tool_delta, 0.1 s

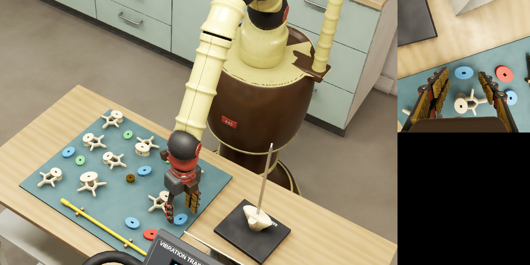R 19 1358 1014, 0 100 1, -77 1 -64, 61. Base. Camera 1417, 4 72 70, 100 -5 0

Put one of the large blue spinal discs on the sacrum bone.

R500501521500500498500 B500500500
